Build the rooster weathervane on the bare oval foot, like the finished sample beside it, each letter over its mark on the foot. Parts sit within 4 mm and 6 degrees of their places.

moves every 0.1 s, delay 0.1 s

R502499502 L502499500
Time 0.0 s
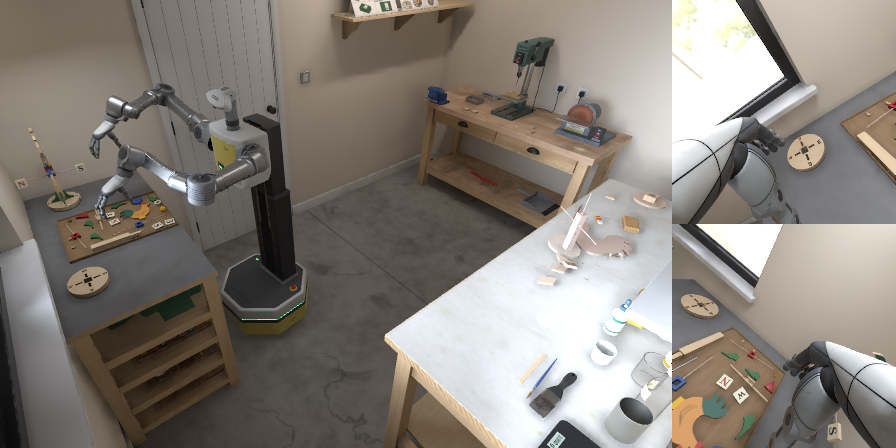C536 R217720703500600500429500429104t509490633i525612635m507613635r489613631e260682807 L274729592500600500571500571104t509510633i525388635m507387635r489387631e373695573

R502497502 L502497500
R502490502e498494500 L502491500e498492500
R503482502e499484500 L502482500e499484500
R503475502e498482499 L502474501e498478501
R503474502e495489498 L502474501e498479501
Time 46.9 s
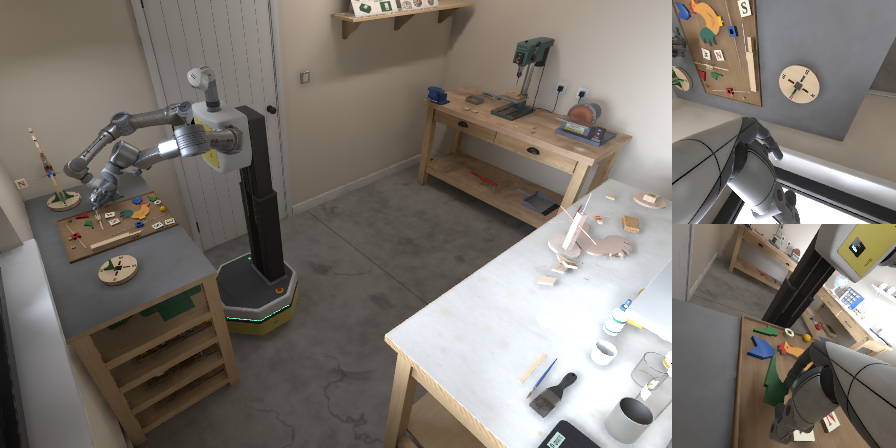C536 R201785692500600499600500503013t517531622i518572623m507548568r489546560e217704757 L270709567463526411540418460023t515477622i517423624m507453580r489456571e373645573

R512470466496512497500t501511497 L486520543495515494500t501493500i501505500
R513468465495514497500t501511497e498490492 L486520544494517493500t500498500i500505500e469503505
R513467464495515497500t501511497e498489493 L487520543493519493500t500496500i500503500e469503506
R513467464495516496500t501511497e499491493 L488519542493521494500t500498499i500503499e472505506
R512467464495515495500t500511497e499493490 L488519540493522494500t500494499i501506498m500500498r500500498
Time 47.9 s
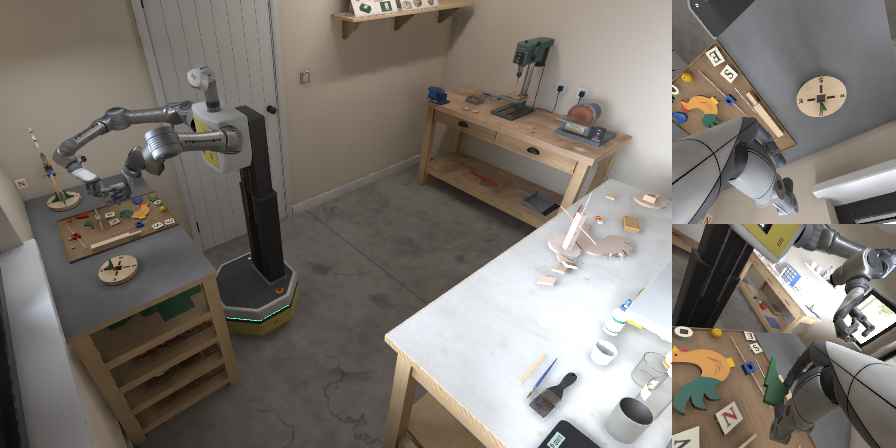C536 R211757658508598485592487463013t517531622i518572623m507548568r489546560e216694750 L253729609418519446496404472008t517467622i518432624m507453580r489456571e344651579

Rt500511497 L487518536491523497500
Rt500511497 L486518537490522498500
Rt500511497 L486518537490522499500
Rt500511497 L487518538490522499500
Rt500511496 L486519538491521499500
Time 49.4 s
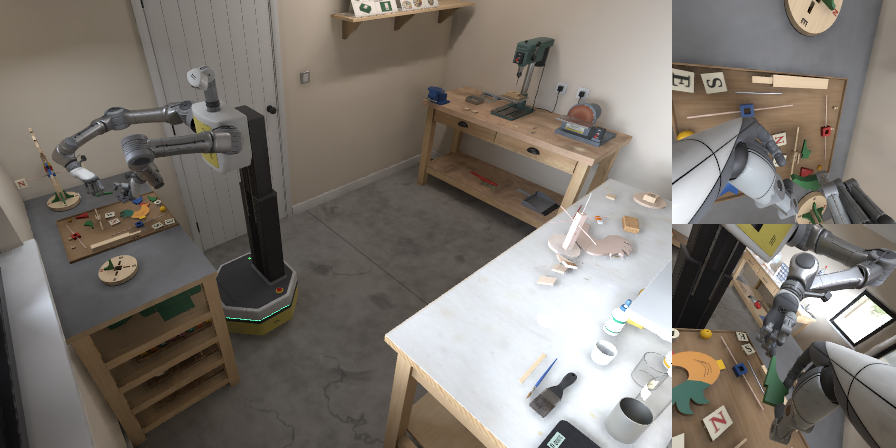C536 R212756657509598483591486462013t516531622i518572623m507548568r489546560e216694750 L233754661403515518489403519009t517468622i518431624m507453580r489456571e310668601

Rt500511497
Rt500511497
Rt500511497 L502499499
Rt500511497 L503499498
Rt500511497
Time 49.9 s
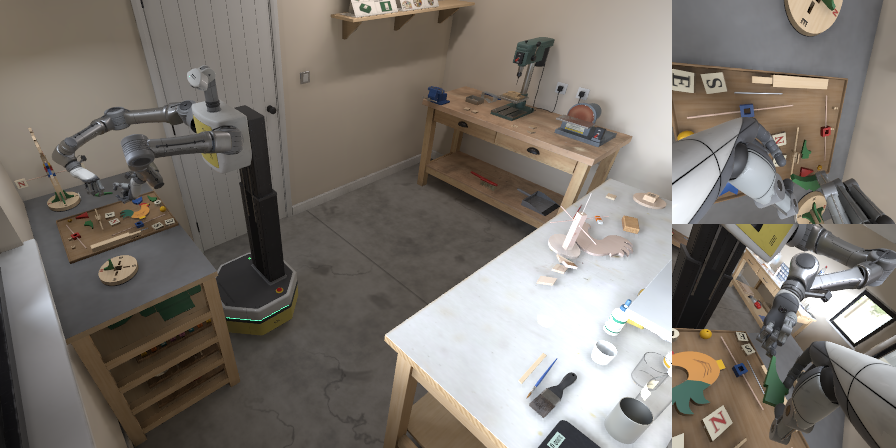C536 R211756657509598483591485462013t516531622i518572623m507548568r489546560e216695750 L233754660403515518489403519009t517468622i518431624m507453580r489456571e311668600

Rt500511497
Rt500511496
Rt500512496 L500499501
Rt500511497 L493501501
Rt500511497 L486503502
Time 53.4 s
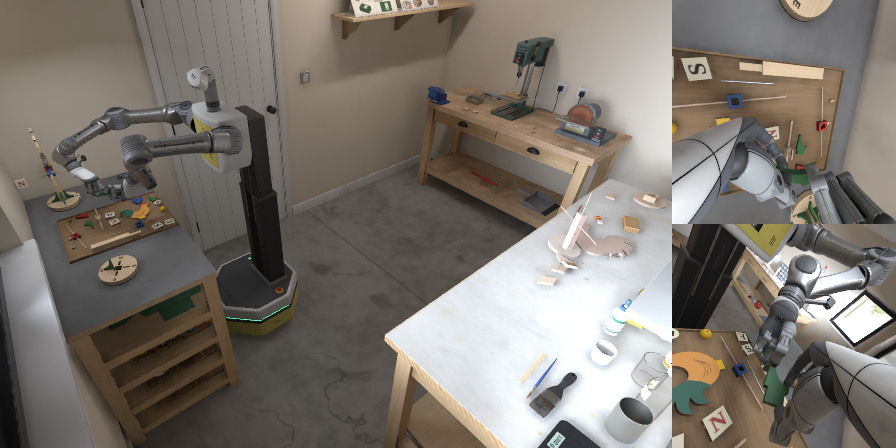C536 R211756657509598483591485462017t516529622i518574623m507548568r489546560e216694750 L223756662403515518488403519000t518459622i520439624m507452569r489454560e307670605

Rt499493500i499507500m500499504r500499503
Rt499493500m500499506r500498506
Ri499503500m500500506r500497507
Rm500500507r500499506
Rm500500506r500500505
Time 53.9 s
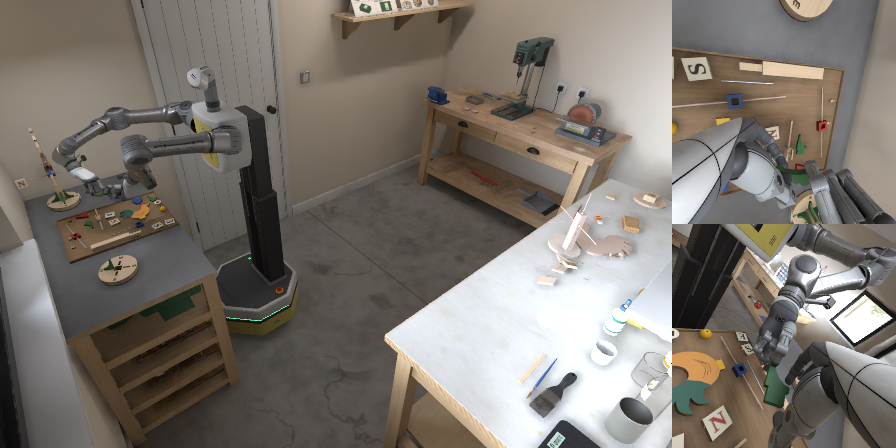C536 R211756657509598483591485462026t515521622i517580623m507548575r489543568e216694750 L223756662403515518489403519000t518459622i520439624m507452569r489454560e307670605

R502498500
R500491499m499500502r500500502
R498484498
R497478497m500500501
R497475496 L503500498
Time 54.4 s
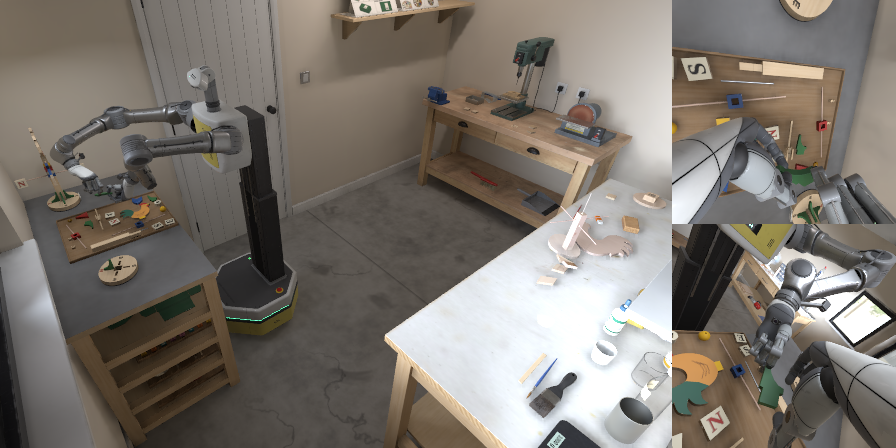C536 R210749656509598483591485462026t515521622i517580623m507547580r489544571e216692749 L223756662403515518489403519000t518459622i520439624m507452569r489454560e307670605

R497473496 L508502488501495499500
R497475496e500488489 L514504477502489497500
R499484497 L518505470502483495500
L520505467503479493500e503490499
L519505467505475492500
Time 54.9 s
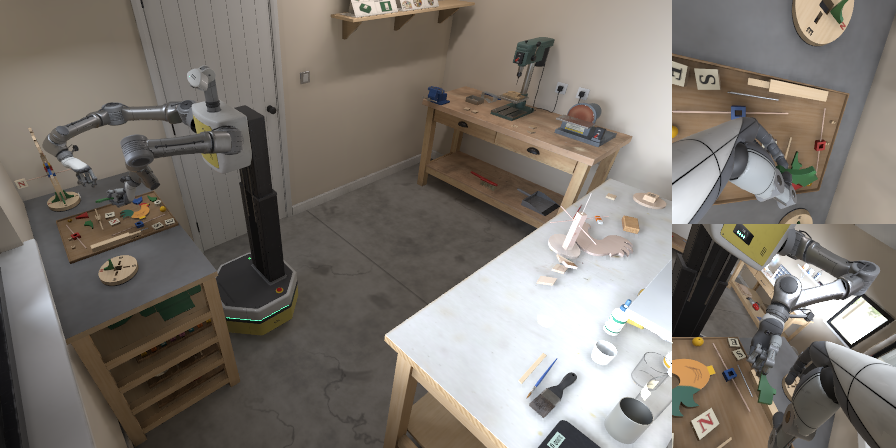C536 R209741655509598483591486462026t515521622i517580623m507547580r489544571e216687748 L231758647403523493477403511000t518459622i520439624m507452569r489454560e309668602

L517505468506473491500
L516505470506473491500
L516504471507473491500
R502498499 L515503472509473490500
L514503473510473490500
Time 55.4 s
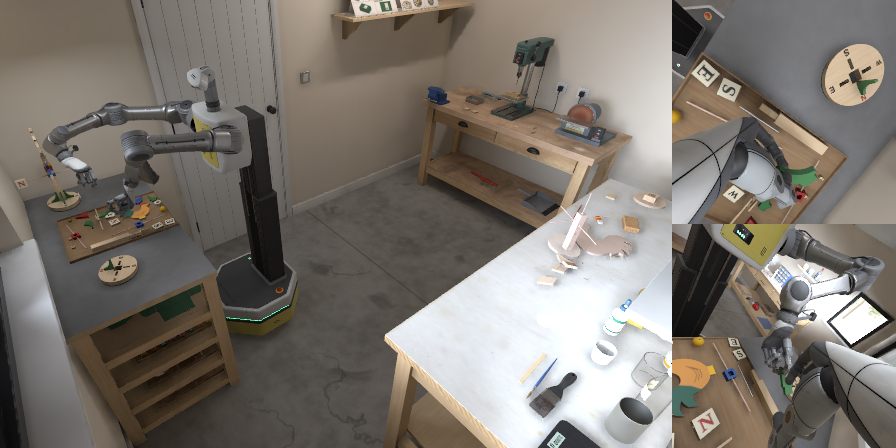C536 R208741655509598483591485462026t515521622i517580623m507547580r489544571e216687747 L238762632419539457463408486000t518459622i520439624m507452569r489454560e311663602

L513503473511473491500
L513503473512474491500
L512503472513474491500
L512503472513475491500
L513503471514475492500
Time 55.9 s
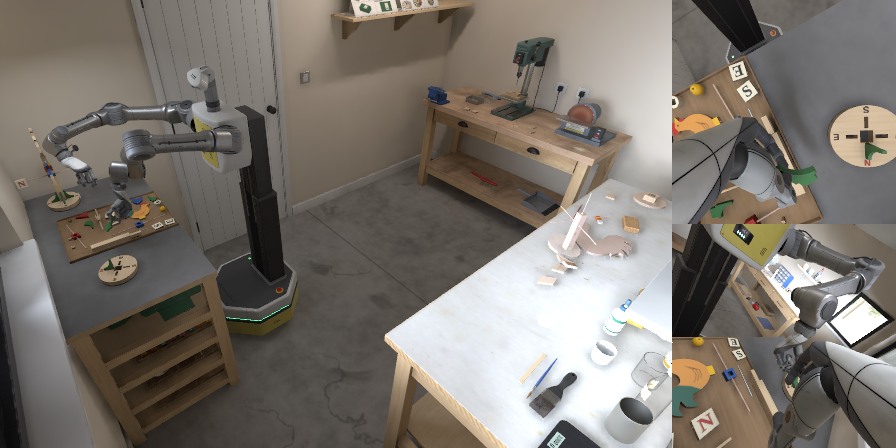C536 R208741655509598483591486462026t515521622i517580623m507547580r489544571e216687747 L245765616453562438464422449000t518459622i520439624m507452569r489454560e315662597

L513504470515475493500
L513504469517476494500
L514504468517477495500
L515505466518477495500e520517479
L515506465518478496500
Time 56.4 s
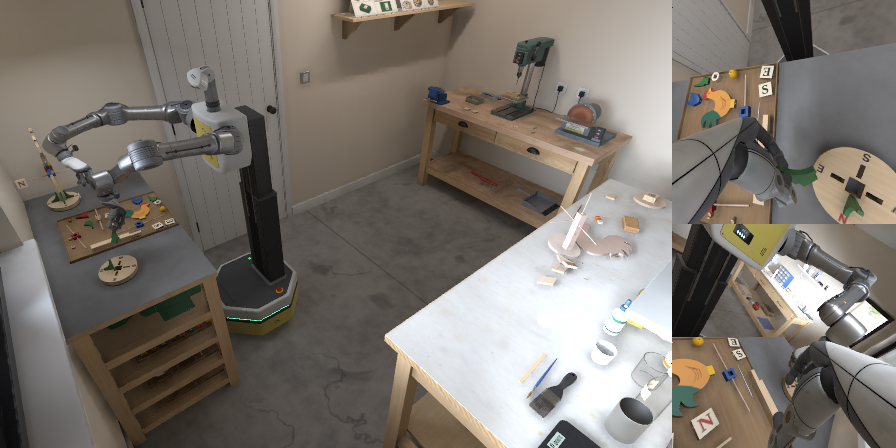C536 R208741655509598483591486462026t515521622i517580623m507547580r489544571e216687748 L254769599489586450489449415000t518459622i520439624m507452569r489454560e325668586

L516507463518479497500
L517510462518480498500
L518513461517481499500
L518516462515483500500e520528487
L515519472511488501500
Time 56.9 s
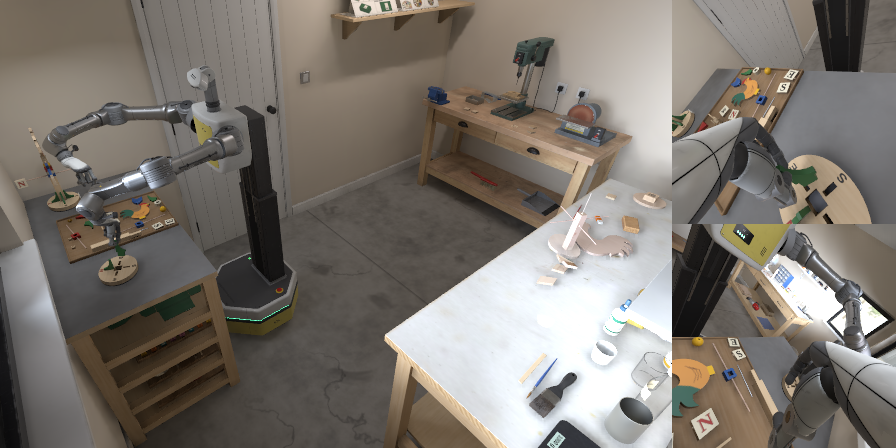C536 R208741654509598483591486462026t515521622i517580623m507547580r489544571e216688748 L262775581504597475517475405000t518459622i520439624m507452569r489454560e339681575

L509520485507493501500
L504513494503497500500
hold
L501499501
hold
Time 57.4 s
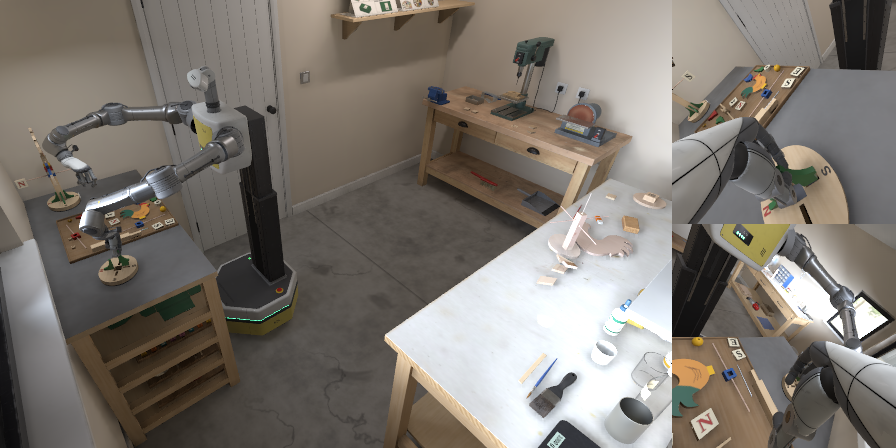C536 R208741655509598483591486462026t515521622i517580623m507547580r489544571e216688748 L264781577505598482523481405000t518459622i520439624m507452569r489454560e341687574

L502499501499499500500
L501501500500496501500
L500503499500494501500
L501503500500495501500
Lt502488495i501511495m500499499r500499500
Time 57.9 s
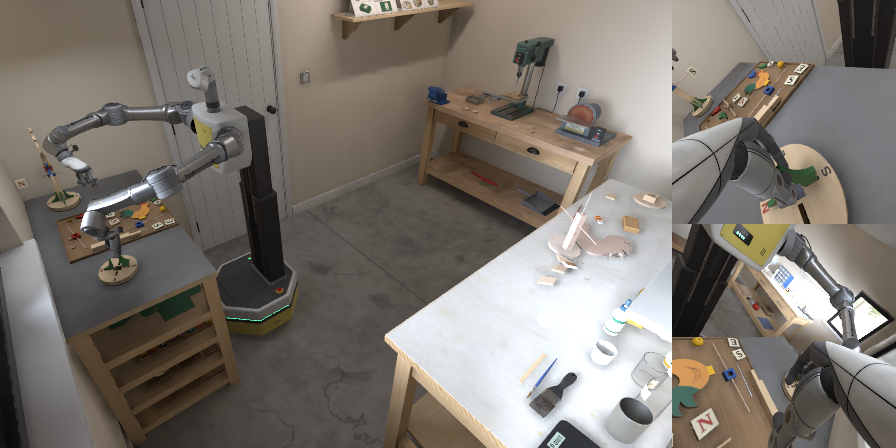C536 R208741654509598483591486462026t515521622i517580623m507547580r489544571e216688748 L264782577505598482530481406000t518459622i520439624m507452569r489454560e342687573

hold
hold
L501500500
L501502500
L501503500
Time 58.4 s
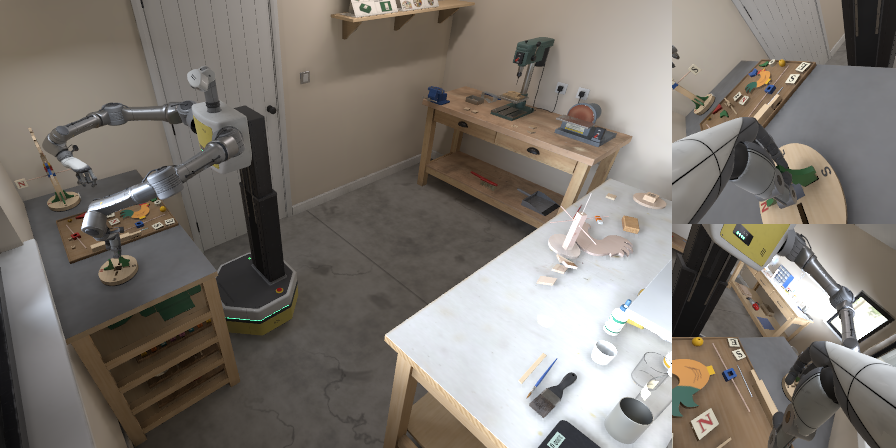C536 R208741655509598483591486462026t515521622i517580623m507547580r489544571e216688748 L264783577505598482530481406000t518459622i519439624m507451568r489453560e342687573

L501502501
hold
hold
L501499502
L501500502
hold
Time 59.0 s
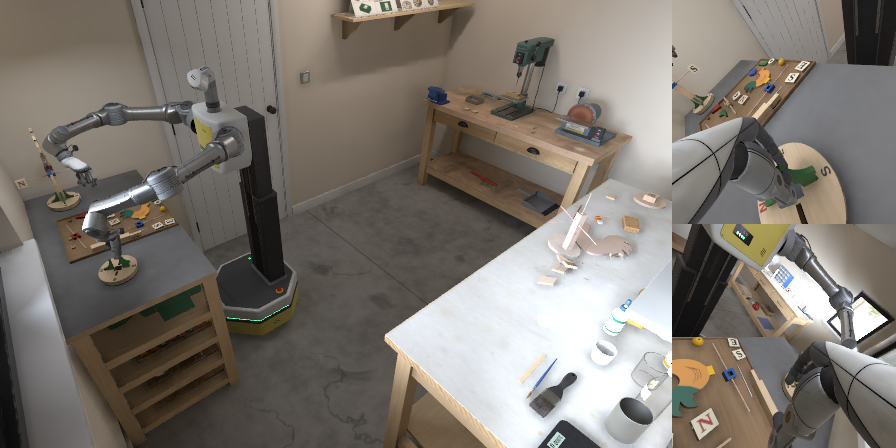C536 R208741655509598483591486462026t515521622i517580623m507547580r489544571e216688748 L264784577505598482530481406000t518459622i519439624m507451568r489453560e342688573

L501501500
L502500499503500501500
L503500497506500502500
L503500495508500502500
L503501494508500502500
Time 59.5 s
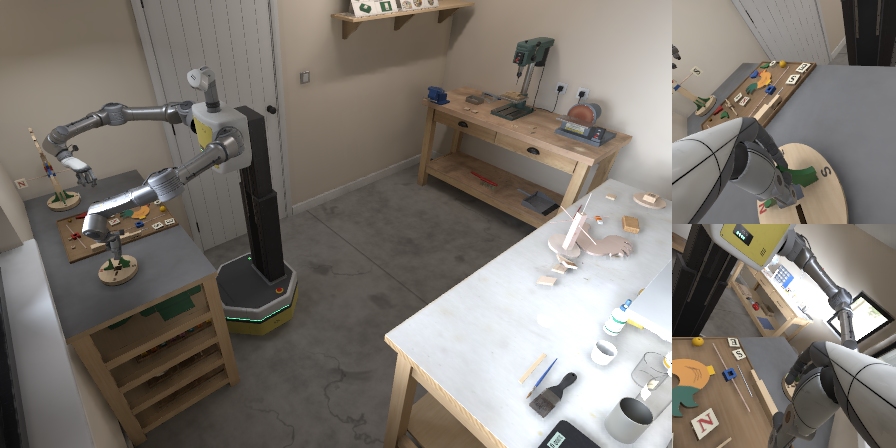C536 R208741655509598483591486462026t515521622i517580623m507547580r489544571e216688748 L264784577504599487530487406000t518459622i519439624m507451568r489453560e343692573

L502501496507500502500
L502501497506500502500e494510504
hold
hold
hold
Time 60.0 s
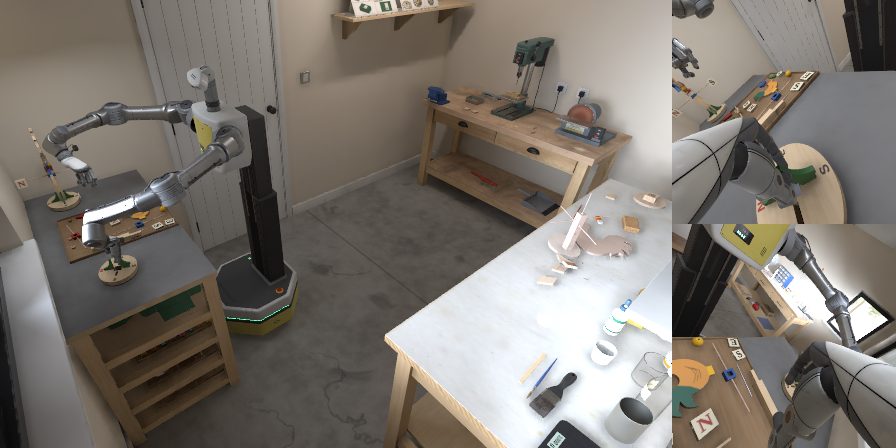C536 R209741655509598483591486462026t515521622i517580623m507547580r489544571e216687748 L265785575501600497530497405000t518459622i519439624m507451568r489453560e343695573

hold
L501502500501500500500
L501505500501501500500
L502506500501501500500
L502505500501501500500
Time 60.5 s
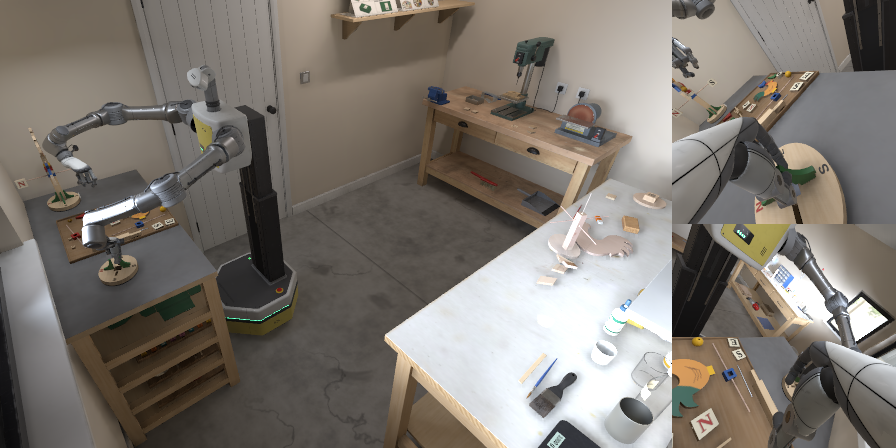C536 R209741654509598483591486462026t515521622i517580623m507547580r489544571e216687748 L265787575501600498529498404000t518459622i519439624m507451568r489453560e342697574

L502504500
L501503500
hold
hold
hold
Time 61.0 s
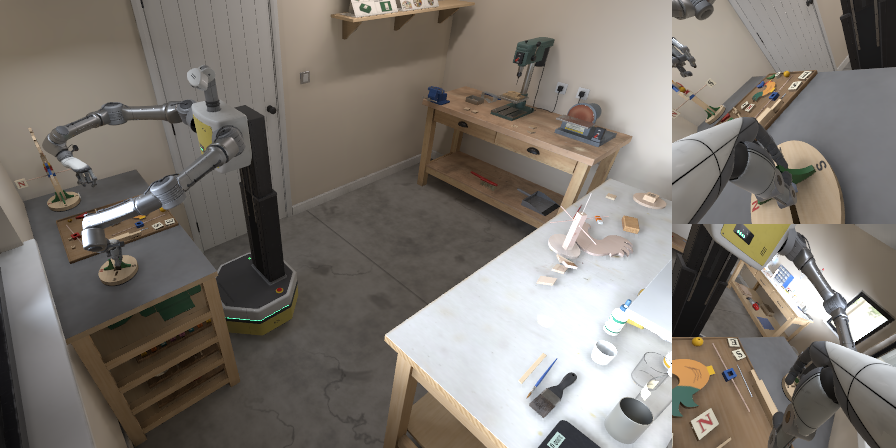C536 R209741655509598483591486462026t515521622i517580623m507547580r489544571e216687748 L265789575501600499529499404000t518459622i519439624m507451568r489453560e341698574

Lt501494498i501506497
Lt500500501i500501500
Lt500501500i500499500
hold
Lt500500499i500499500
Lt500501500i500499500
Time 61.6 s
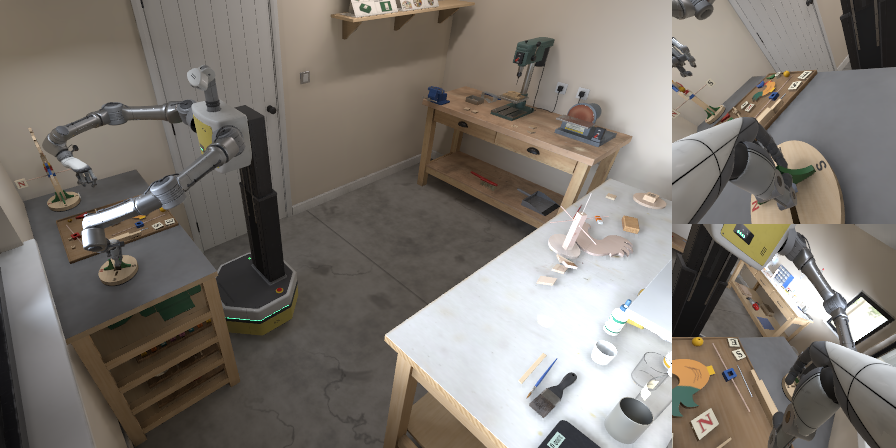C536 R208741654509598483591486462026t515521622i517580623m507547580r489544571e216687748 L265789575501600499529499404000t518461622i519437624m507451568r489453560e341699574

Lt499505500i499495500m500500501
Lt499507500i499494499m500501505r500502505
Lt499505500i499496500m500501506r500503507
Lt500502500i500499500m500500506r500503507
Lm500500506r500501506
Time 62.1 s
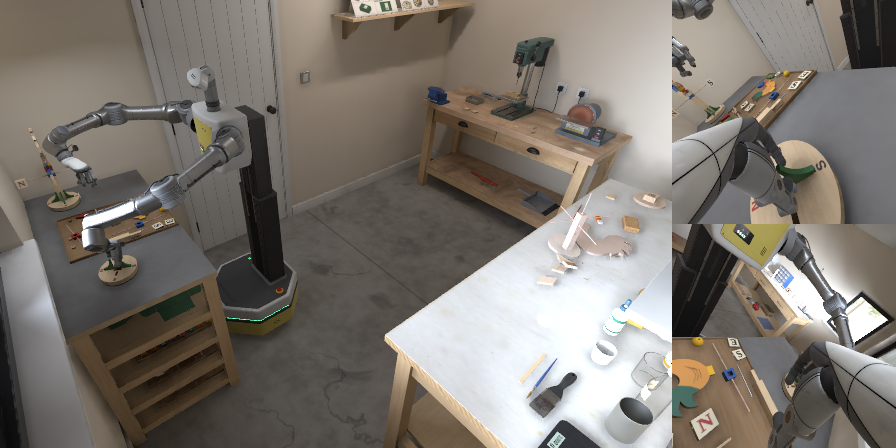C536 R208741654509598483591486462026t515521622i517580623m507547580r489544571e216687748 L265789575501600499529499404009t517467622i518431624m507452574r489456567e341699574

Lm500500502
R504504507500498501500t500503500i500497500 L502494501t499504500i499497500m500500502
R509511517501495503500t501505500i501495500 L502487501t499505500i499495500m500500502r500500501
R514519529501490505500 L501479501
R518524537501485507500t501504500i501495500 L501475501m500500502
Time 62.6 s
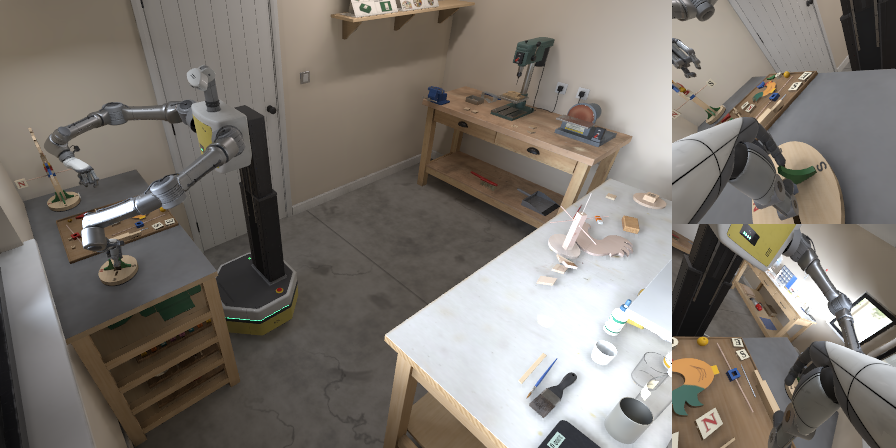C536 R210744659506599485594489467021t515525622i517577623m507547580r489544571e216688753 L265786575501600499529499404014t516470622i518428624m507452578r489457571e343696573

R519527540501481508500t500504500i500496500 L501473501m500501502
R520527539502478508500t500501500i499500500e501504515 L501473502e500487499
R519526538503476508500t500504499i500497499m500500499r500500499 L501479500e499490500
R518525537503475507500t500501500i500499500m500499500r500500501 L501490500501501500500e497497502
R517525536503475506500t500502500i500498500r500499500 Le494503503
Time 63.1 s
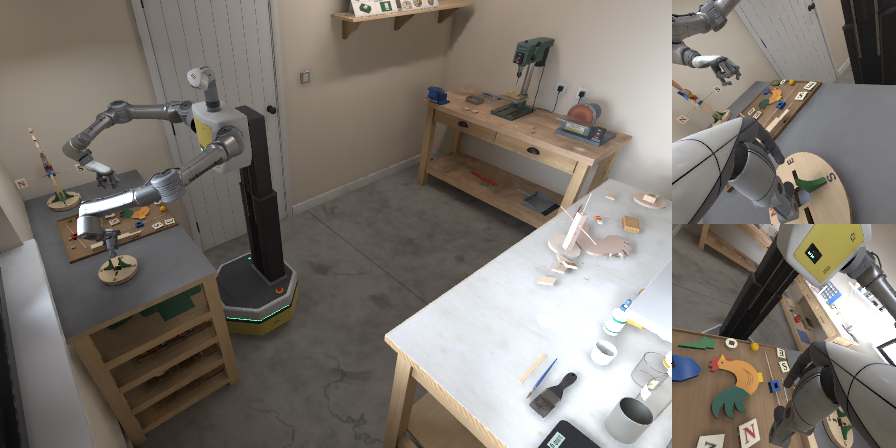C536 R220759679497599488600503504014t516529622i518572623m507547580r489544571e217690764 L265774575501600499529499404015t516472622i517427624m507453580r489457571e345689572

R517525536504475505500t500506499i501494499m500500498r500500498
R517525536504474503500t500501500i500499500m500501500r500500499
R517524535505474502500i500501501r500500501
R517525536505474501500 L502499501
R517526537505475501500
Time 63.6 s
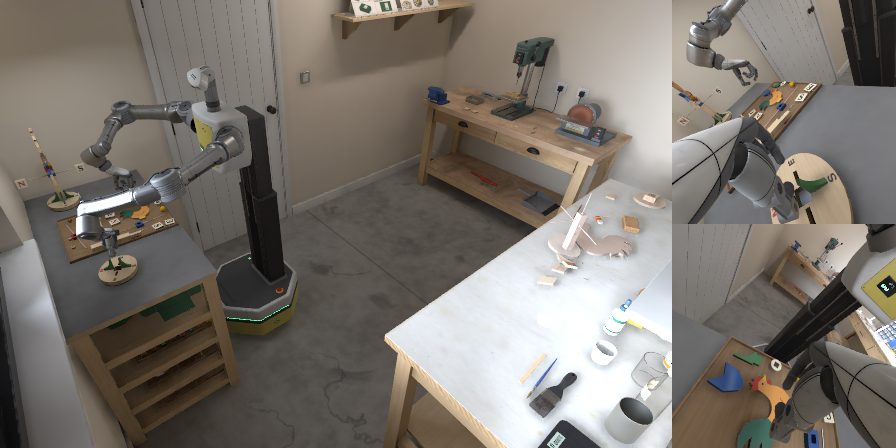C536 R228772698495600492587508549012t517531622i518571624m507547580r489543571e218695769 L265774575501600500528500404015t516472622i517427624m507453580r489457571e345689572

R518527539505477500500
R519528540505479499500e503512507
R517526537505482498500e503512508
R515522532504487498500e503511507 L501499501
R511515522503492499500
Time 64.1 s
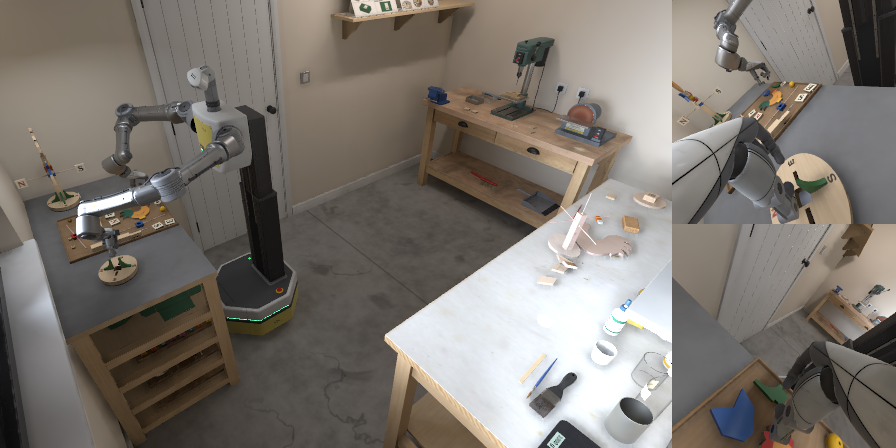C536 R237787718499600499562502578012t516531622i518571624m507547580r489543571e220701775 L265774575501600500528500404015t516472622i517427624m507453580r489457571e345690572

R505506510
hold
R501499500
hold
R501504500
R502513500
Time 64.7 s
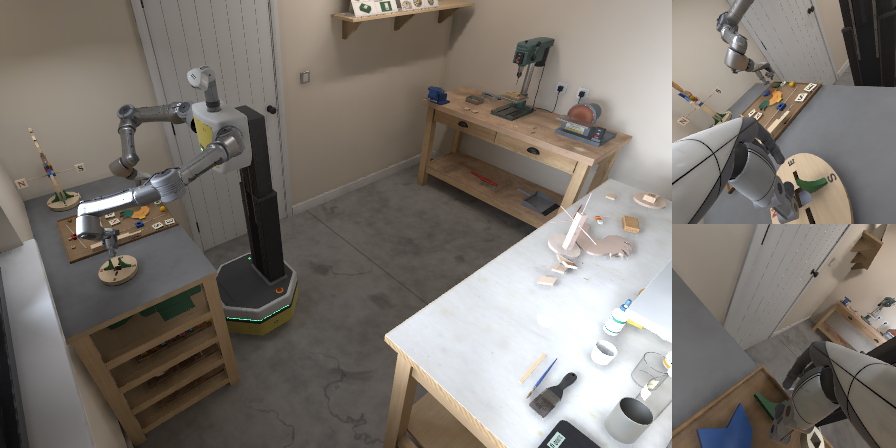C536 R239791722500600500558500581012t516531622i518571624m507547580r489543571e220702775 L265774575501600500528500404015t516472622i517427624m507453580r489457571e345689572

R502519500
R501518500
R501514500
R502510500
R502507500
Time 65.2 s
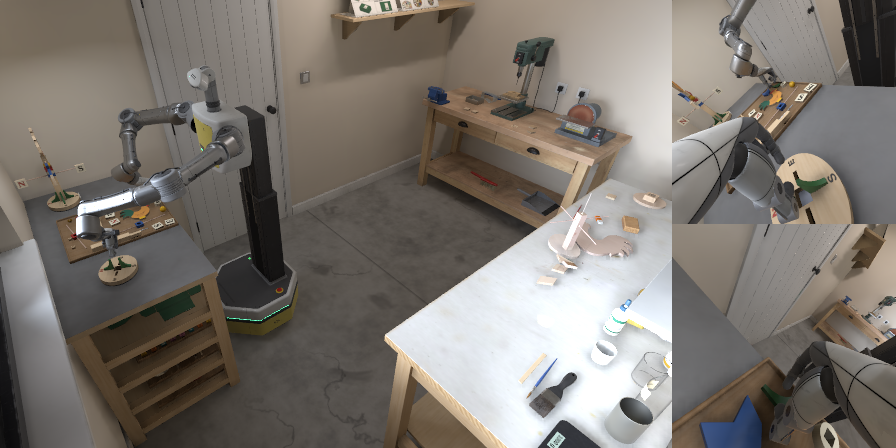C536 R239799722500600501558500581012t516531622i518571624m507547580r489543571e220707774 L265774575501600500528500404015t516472622i517427624m507453580r489457571e345689572

R501505501
R500503501
hold
hold
Rt500501501i500498500
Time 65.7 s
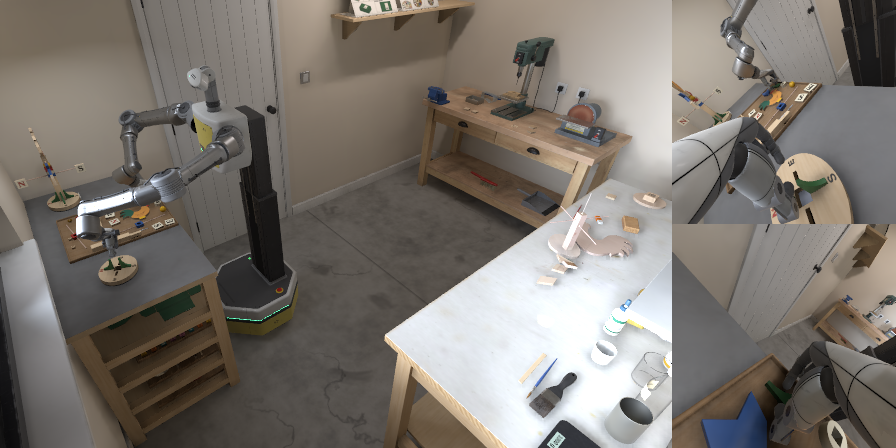C536 R239801722500600500558500581012t516531622i518571624m507547580r489543571e221709774 L265774575501600500528500404015t516472622i517427624m507453580r489457571e345689572

Rt500504501i500495500
Rt501504500
Rt501506500i501495500
Rt501506500i501494500
Rt501505500
Rt500502499i500498499
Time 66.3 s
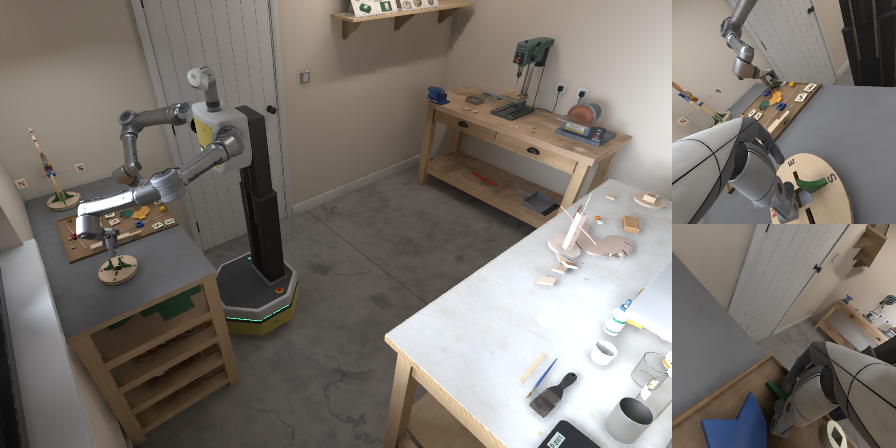C536 R239801722500600500558500581003t517537623i519565625m507547580r489543571e221708774 L265774575501600500528500404015t516472622i517427624m507453580r489457571e345689572

Rt501506498i501495497m500500498r500500498
Rt501509496i502491495m500500496r500500497
Rt501511496i502490495r500500497
Rt501512496i501489495m500500497r500500497
R502497500t501511496m500500497r500500497
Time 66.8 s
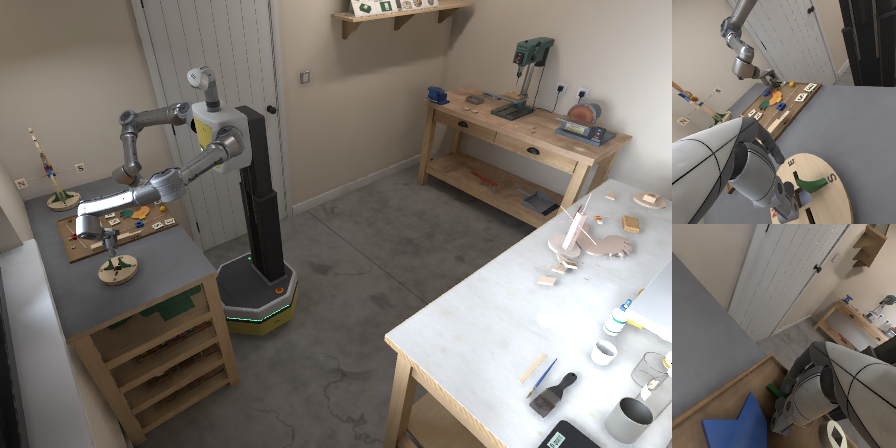C536 R239801722500600500558500581000t518539622i519563623m507548576r489543568e221709774 L265774575501600500528500404015t516472622i517427624m507453580r489457571e345689572

R502493500t501511496m500500497r500500497
R501487500t501511496m500500497r500500497
R500482500t501511496i502489495m500500497r500501497
R501477500t501511496m500500497r500501497
R501475501t501511496m500500497
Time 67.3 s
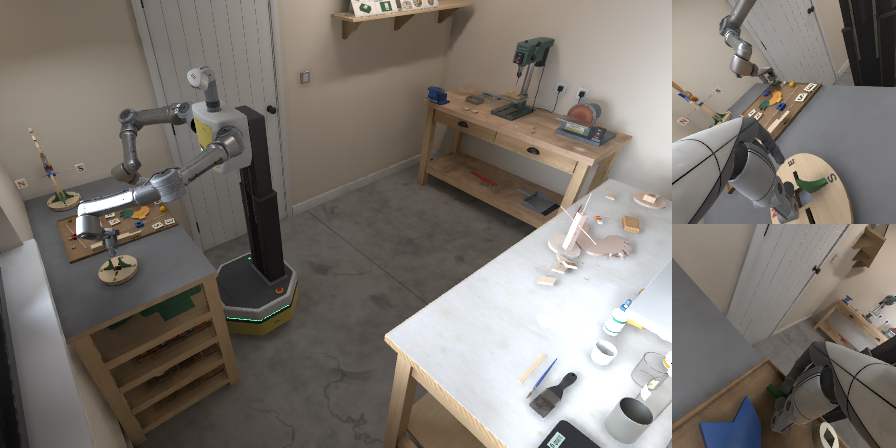C536 R239795722500600500558500581000t518539622i519563623m507548571r489544563e220704775 L265774575501600500528500404015t516472622i517427624m507453580r489457571e345689572

R501483501t501511496m500501497r500501498
Rt501511496
Rt501512495i502489495r500501499
Rt501510496i502491496r500502499
Rt500506498i501494498
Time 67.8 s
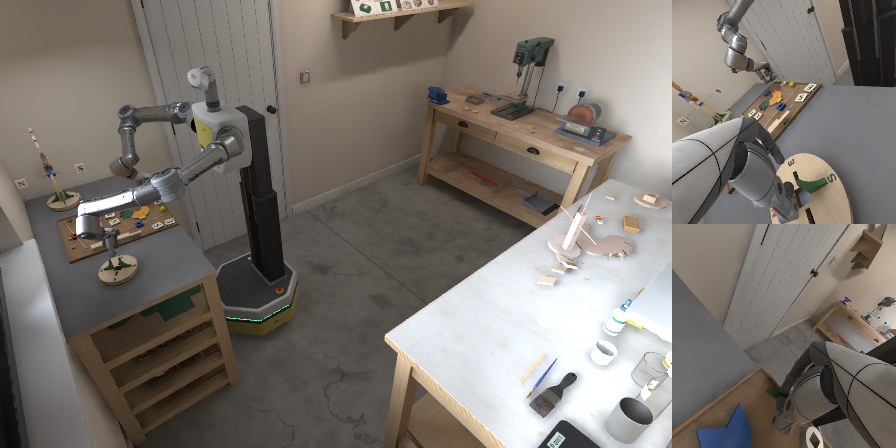C536 R239790722500600500558500581000t518539622i519563624m507549568r489546561e220702776 L265774575501600500528500404015t516472622i517427624m507453580r489457571e345690572

Rt500505498i501495498
R500493498500502501500t500505498 L501496508499500502500t501497500i501504500
R497481494500505503500t500505498m500500501 L500491520497502504500t500498500i500503499
R494469490501509505500t500505498r500499501 L500485531494504507500t500494499i501507498m500500498r500500498
R493460488502514507500e496477494 L499481541492506511500t500498500i500502500m499500500r500500501e512475495
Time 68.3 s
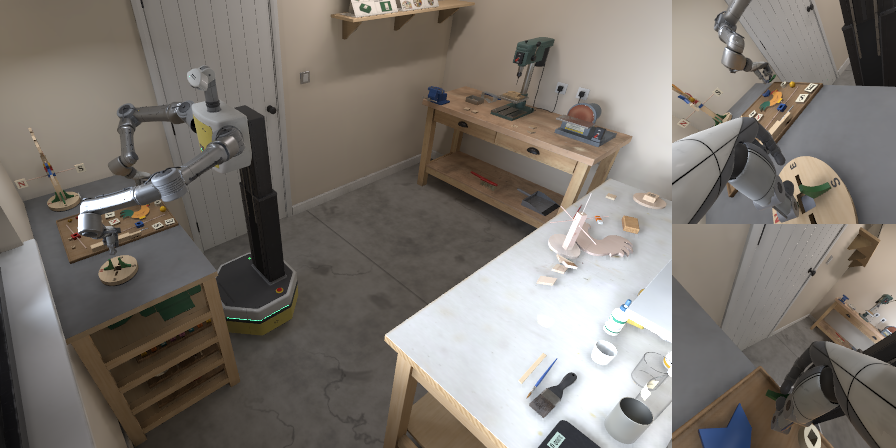C536 R237785720497600501562501578000t518540622i519562624m507549568r489547560e219698776 L264772580497600497526498404012t516470622i518430623m507453580r489457571e348685570

R492457487503518509500t500506498e497474493 L499480547490507514500t500497499i500503499r500499500e510468498
R491456486503520509500t500507497i501494497e497475494 L499480548488508515500t500501501i500499501m500500501r500500501e507469500
R492458486503521508500t500508497i501493497m500500499r500501499e498478494 L499481546486510515500e503470503
R492459486503522508500t500509497i501492496e499478494 L499482545485511515500e495465508
R491461486503523507500t501510496i502491495 L500483544484511515500e491466511
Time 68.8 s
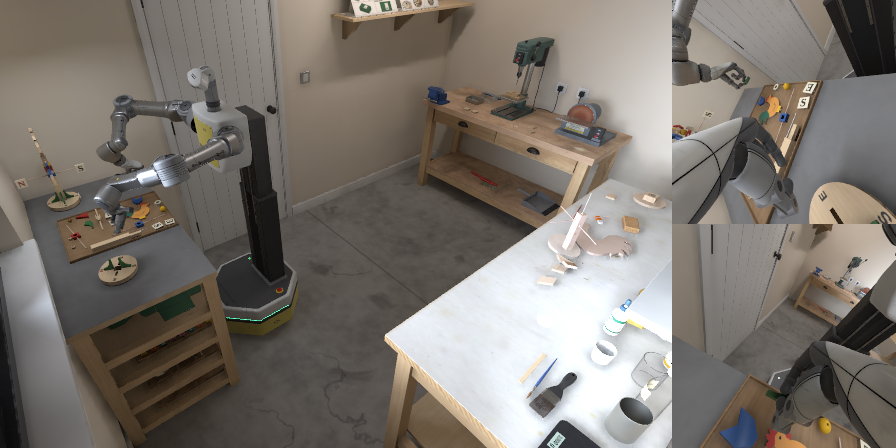C536 R232761713482598510586510549000t518540622i519562624m507549568r489547560e218684774 L261761605468592475513478403009t517468623i518431624m507453580r489457571e352666571

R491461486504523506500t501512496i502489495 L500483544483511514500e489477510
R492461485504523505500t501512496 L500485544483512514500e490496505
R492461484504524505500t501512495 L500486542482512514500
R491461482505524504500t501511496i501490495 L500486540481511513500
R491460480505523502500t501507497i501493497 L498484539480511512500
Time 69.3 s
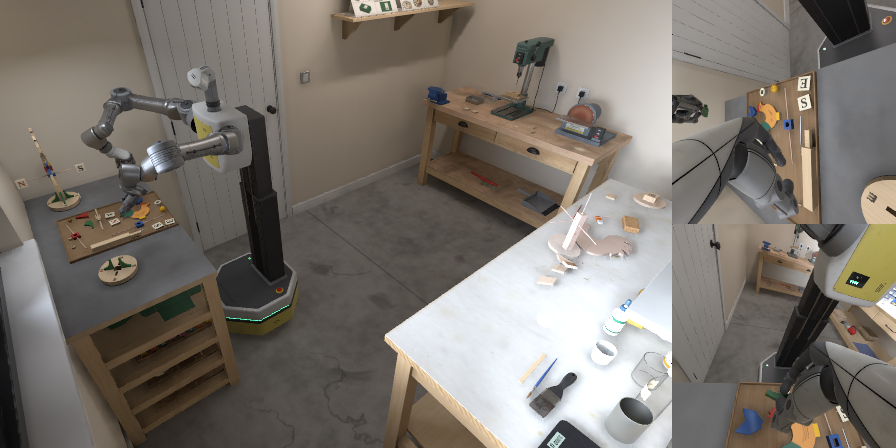C536 R227742706480595524598517514000t518540623i519562624m507549568r489547560e219674770 L260753624444572459503453412010t517468623i518431624m507453580r489457571e345664574

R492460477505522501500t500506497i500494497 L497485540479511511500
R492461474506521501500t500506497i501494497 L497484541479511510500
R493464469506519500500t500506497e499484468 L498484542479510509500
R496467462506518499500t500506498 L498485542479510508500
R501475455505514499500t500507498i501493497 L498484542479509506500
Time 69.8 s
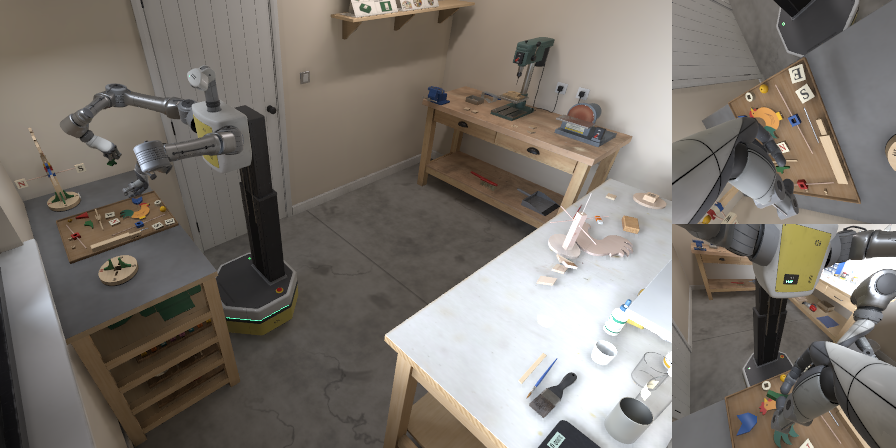C536 R222720691494591541595518475000t518540622i519562624m507549568r489547560e218666757 L257743648423540450499421439010t517468623i518431624m507453580r489457571e324663588

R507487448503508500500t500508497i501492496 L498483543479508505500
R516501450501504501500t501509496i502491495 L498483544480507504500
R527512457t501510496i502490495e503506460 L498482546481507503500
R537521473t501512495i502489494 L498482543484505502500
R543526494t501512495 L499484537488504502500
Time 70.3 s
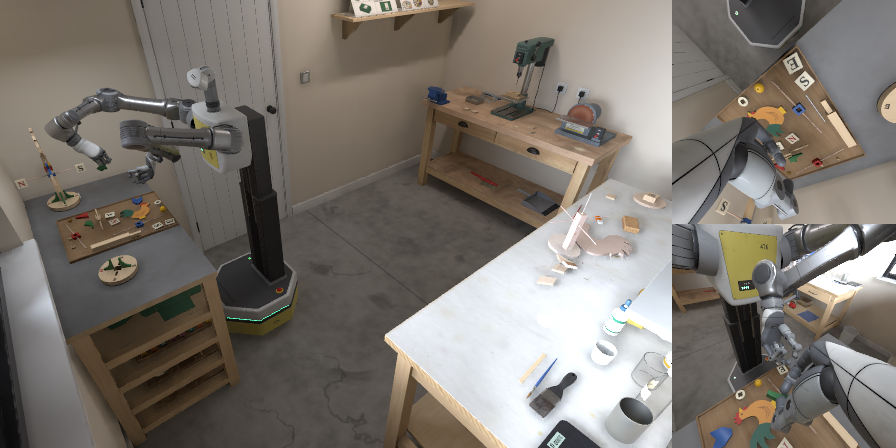C536 R230720669498589545593519467000t518540622i519562624m507549568r489547560e219667736 L255734669415518451498405467010t517468623i518431624m507453580r489457571e303652620

R541527509t501512495 L500489525493502501500
R534524512t500511495 L500495512497501500500
R523517508t500511495
R512508503t500512495 L501499498
Rt500510496i502490495
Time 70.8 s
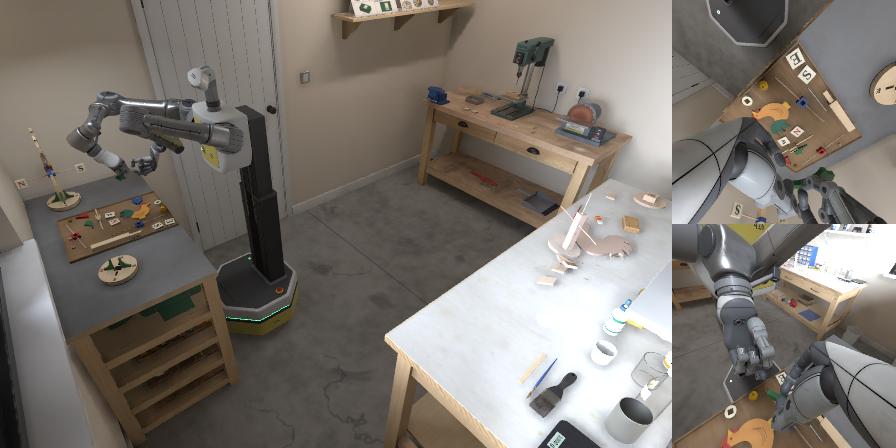C536 R246732671497590544593519468000t518540622i519562624m507549568r489547560e218671739 L254731678414513451499403476010t517468623i518431624m507453580r489457571e300649628

Rt500506498i501494497
Rt500505498i501495497
Rt500505498
Rt500505498m500500501r500499501 L500500499500499502500
Rt500505498i501495498 L493505495497493508500
